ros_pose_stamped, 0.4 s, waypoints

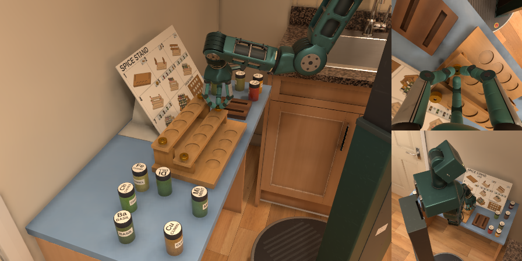R 349 267 96, 0 0 -100, -78 62 0, 13, tips 0 -13 153, 14 8 152, -13 8 152. Base. Camera -496 797 680, 73 -38 -57, -48 -88 -3
pose: {position: {x: 0.3491, y: 0.2674, z: 0.0961}, orientation: {x: 0.434, y: -0.901, z: 0.001, w: 0.001}}
gripper: {position: 0.0130}
thumb: {thumb_x: 0.0000, thumb_y: -0.0130, thumb_z: 0.1529}
index: {index_x: 0.0139, index_y: 0.0080, index_z: 0.1518}
middle: {middle_x: -0.0134, middle_y: 0.0077, middle_z: 0.1524}
base: {forward: 0.0000, left: 0.0000, turn_left: 0.000}

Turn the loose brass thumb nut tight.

pose: {position: {x: 0.3480, y: 0.2648, z: 0.0966}, orientation: {x: 0.783, y: -0.623, z: 0.001, w: 0.003}}
gripper: {position: 0.0129}
thumb: {thumb_x: 0.0000, thumb_y: -0.0126, thumb_z: 0.1524}
index: {index_x: 0.0140, index_y: 0.0075, index_z: 0.1518}
middle: {middle_x: -0.0135, middle_y: 0.0077, middle_z: 0.1525}
base: {forward: 0.0002, left: 0.0000, turn_left: 0.000}
